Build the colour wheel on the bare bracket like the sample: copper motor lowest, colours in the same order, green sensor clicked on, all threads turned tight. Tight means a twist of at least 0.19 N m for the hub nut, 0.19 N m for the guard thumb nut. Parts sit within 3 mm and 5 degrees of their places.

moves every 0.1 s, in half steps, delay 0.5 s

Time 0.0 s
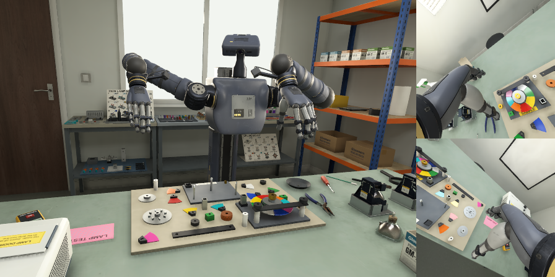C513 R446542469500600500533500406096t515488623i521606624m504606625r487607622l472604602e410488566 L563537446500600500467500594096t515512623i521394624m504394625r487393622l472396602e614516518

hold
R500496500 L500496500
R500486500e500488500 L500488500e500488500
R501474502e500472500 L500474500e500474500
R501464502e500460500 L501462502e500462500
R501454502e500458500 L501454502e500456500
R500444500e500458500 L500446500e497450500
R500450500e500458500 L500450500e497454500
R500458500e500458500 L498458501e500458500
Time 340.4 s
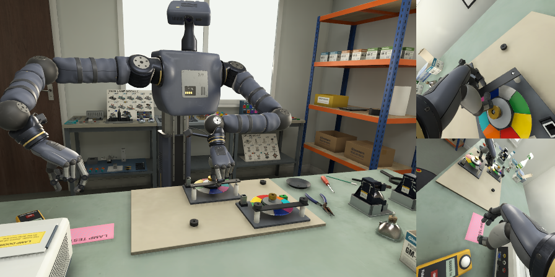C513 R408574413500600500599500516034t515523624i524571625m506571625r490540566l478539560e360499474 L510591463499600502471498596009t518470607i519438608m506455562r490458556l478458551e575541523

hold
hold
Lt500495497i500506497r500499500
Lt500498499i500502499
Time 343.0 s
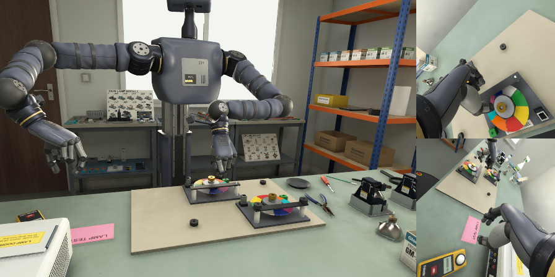C513 R408560412500600499599500516034t515523624i524571625m506571625r490540566l478539560e360486474 L509580463494598520471479593017t517475607i517432608m506456571r490460562l478460556e574526521

R511502502 L501486502500502500500r500500501
R530510503500496500500 L503462500499504498500
R556520506500492500500 L513436508497514500500
R578530507500488500500 L534416522494528499500
R594536510500482500500 L560424540492540499500
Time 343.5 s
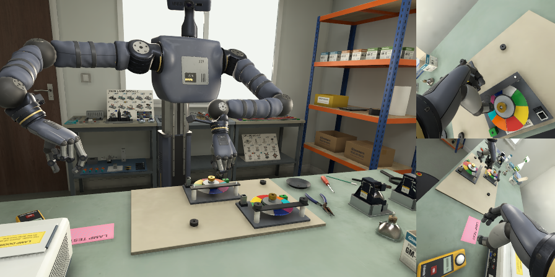C513 R408560412500600500599500516034t515523624i524571625m506571625r490540566l478539560e360486474 L509580463494598520471479593016t517475607i517432608m506457574r490460565l478461559e574526521

R606538511500478500500e541550457 L587452557492546499500e600448591
R608538512500476500500 L604478570491550502500e604448627
R610538511498474501500 L609492573491550502500
R608540512498472501500 L608498575491548502500
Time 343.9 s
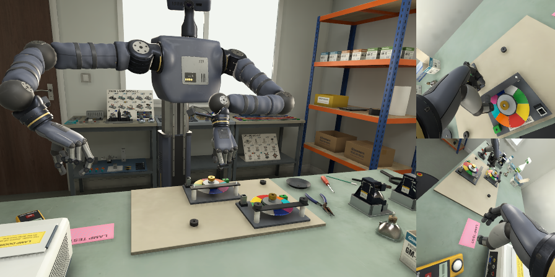C513 R414563413500600500598500519034t515523624i524571625m506571625r490540566l478539560e361488472 L510572464495598519476481595016t517475607i517432608m506457574r490460566l478461560e577523521

R606540511500472500500 L608500572492546503500
R603542511500472500500 L607500570492544503500
R603540511499474498500 L607500567492542503500
R603538511499476498500e591534465 L604500567494538505500
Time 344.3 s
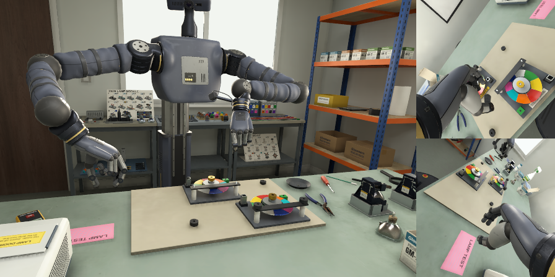C513 R439572415500600500593500536034t515523624i524571625m506571625r490540566l478539560e374503461 L531561477502599512513488598016t517475607i517432608m506457574r490460566l478461560e601510548

R604540510500478500500 L600500565495532504500
R603540508500480500500 L586500556497524502500
R594540510500484500500 L564500540497518502500
R576534508497486500500 L538500524
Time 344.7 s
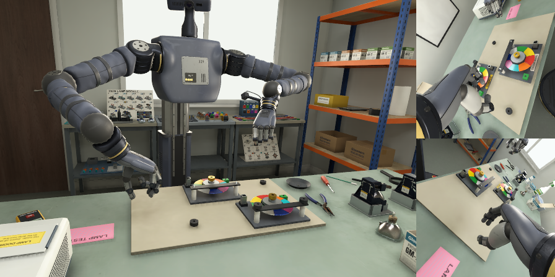C513 R462581418500600500583500555034t515523624i524571625m506571625r490540566l478539560e391514452 L554561492502600504545495589016t517475607i517432608m506457574r490460566l478461560e608498580

R548532504497488500500 L516502511500504500500
R524524502500492500500 L502500503
hold
R500502500
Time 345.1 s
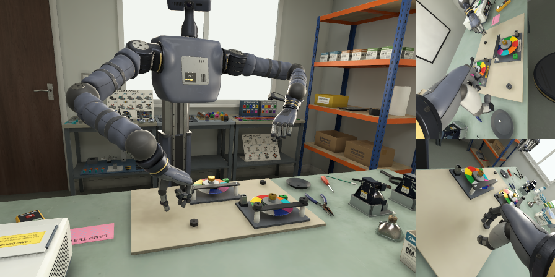C513 R484590420500600500573500568034t515523624i524571625m506571625r490540566l478539560e413521447 L574560505500600500563500578016t517475607i517432608m506457574r490460566l478461560e606491598

R500500500499500498500
hold
hold
R496502498
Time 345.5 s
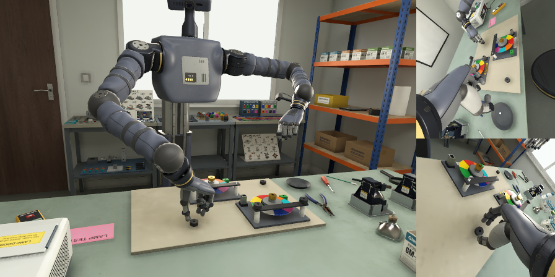C513 R494596421499600500568500573034t515523624i524571625m506571625r490540566l478539560e422524447 L578561507500600499565501576016t517475607i517432608m506457574r490460566l478461560e606491599

R493506498500502500500
R493514498
R497520500
R500520500
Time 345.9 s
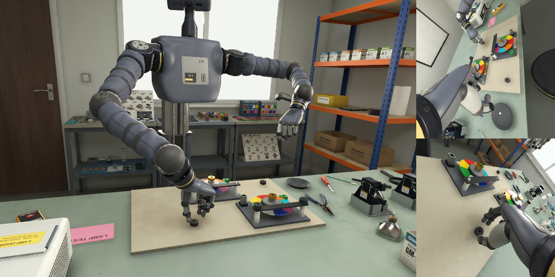C513 R494596421500600500568500573034t515523624i524571625m506571625r490540566l478539560e423524447 L577561507500600499565500576016t517475607i517432608m506457574r490460566l478461560e606491599

R502514499
R502508499
R500502500
hold
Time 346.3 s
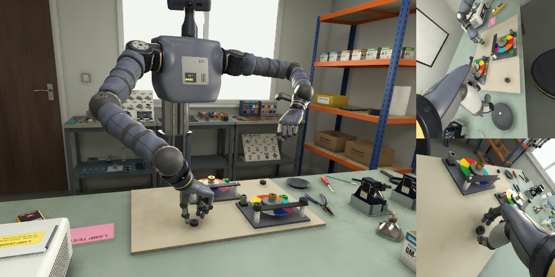C513 R493599420500600500569500573034t515523624i524571625m506571625r490540566l478539560e423525448 L577561507500600500565500576016t517475607i517432608m506457574r490460566l478461560e606491599

Rt500505500i500496500m500496500
Rt500506500i500495500m500495500
Rm500495500
Rt500505500i500495500m500495500
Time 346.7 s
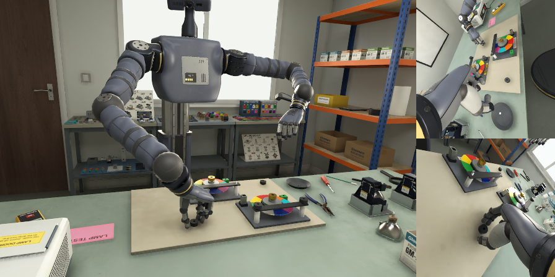C513 R493601420500600500569500573034t515523624i524571625m506571625r490540566l478539560e424526448 L577561507500600500565500576016t517475607i517432608m506457574r490460566l478461560e606491599

Rt500504500i500495500m500495500
Rt500504500i500495500m500495500
Rt500502499i500499499m500499499
Rt501508497i499498499m500497498r500500499l501500499
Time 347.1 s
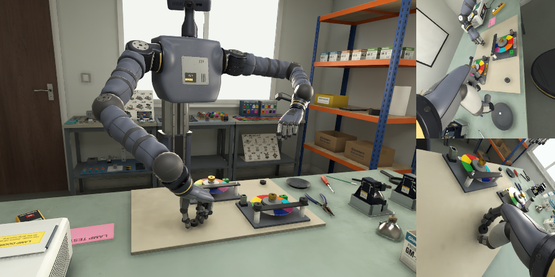C513 R493601420500600500569500573027t515526624i524568625m506569625r490540566l478539560e424526448 L577561507500600500565500576016t517475607i517432608m506457574r490460566l478461560e606491599

Rt501514495i499496498m500495497r500500497l501500497
Rt501515496i499494499m500494498
Ri499493498r500500497
Rt500510497i499494498r500500497l501500497
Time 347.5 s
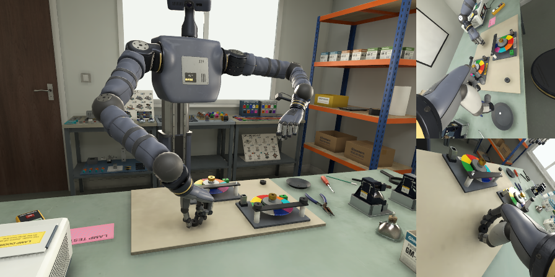C513 R493601420500600500569500573020t515529625i524564626m506564626r490540566l478539560e424526448 L577561507500600500565500576016t517475607i517432608m506457574r490460566l478461560e606491599

Rt500507498i499494498m500495498
Rr500500497
Rt501509498i500495499r500500497l500500498
Rm499496499l500500498
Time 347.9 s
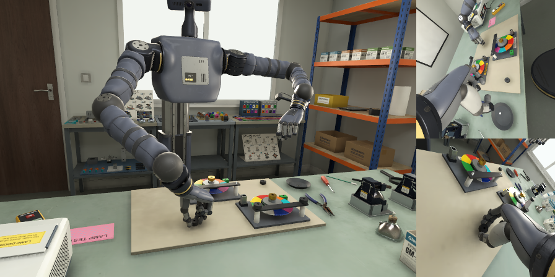C513 R493601420500600500569500573018t516531624i524565625m507564625r490540563l479539557e424526448 L577561507500600500565500576016t517475607i517432608m506457574r490460566l478461560e606491599

Ri499496499r500501497
Ri499496499l500501498
Lt500502504i500496506m500500504
Lt500511513i500485515m499496522
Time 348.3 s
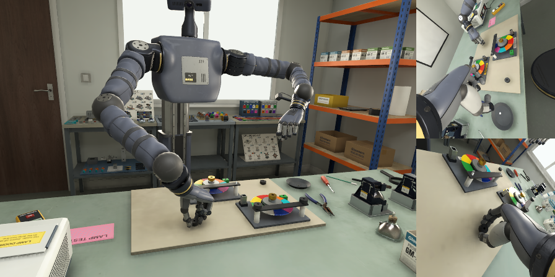C513 R493601420500600500569500573019t515530624i523564625m507564625r490540561l480539555e424526448 L577561507500600500565500576016t517475607i517432608m506457574r490460566l478461560e606491599

Rr499501499l500501499 Lt500525517i502472516m498473543
Lt500532512i503471510m500448545
Lt500527504i505479502m501443529
Rr500502499l500501500 Lt498514499i505491499m502462508
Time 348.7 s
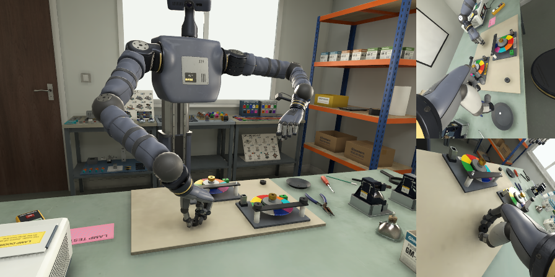C513 R493601420500600500569500573018t515530624i524564625m506564625r491541557l479540552e424526448 L577561507500600500565500576016t517475607i517432608m506457574r490460566l478461560e606491599

Lt498506499i504496499m501481500
hold
hold
hold
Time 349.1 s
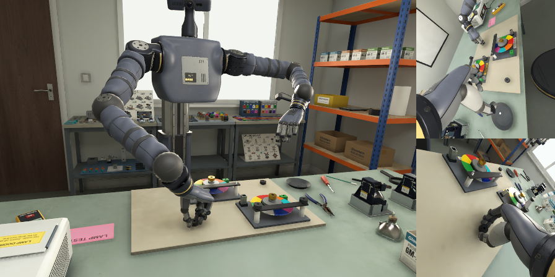C513 R493601420500600500569500573018t515530624i524564625m506564625r490541556l479541551e424526448 L577561507500600500565500576063t517498624i518405625m504435616r490460566l478461560e606491599

hold
R500480500 Lt499494501i500505501m500503500
R500456503500496500500 Lt499484501i500515501m500511500
R498440511500474500500 Lt500484501i500516501m500512500
